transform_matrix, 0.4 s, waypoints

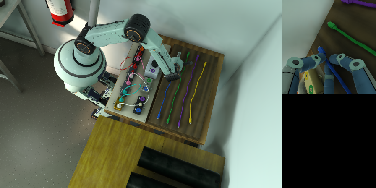R 478 174 851, 2 83 -56, -1 -56 -83, 8, tips 0 -16 147, 9 5 146, -8 5 147. Base. Camera 436 -778 2196, -7 43 -90, 95 31 8
matrix: 1.000 -0.006 0.021 0.478 -0.020 -0.557 0.830 0.174 0.007 -0.830 -0.557 0.851; gripper: 0.008; thumb: 0.000 -0.016 0.147; index: 0.009 0.005 0.146; middle: -0.008 0.005 0.147
base: 0.000 0.000 0.000

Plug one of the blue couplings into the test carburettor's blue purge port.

matrix: 1.000 -0.005 0.021 0.478 -0.020 -0.557 0.830 0.174 0.008 -0.830 -0.557 0.871; gripper: 0.000; thumb: 0.000 -0.010 0.146; index: 0.005 0.003 0.145; middle: -0.004 0.002 0.145
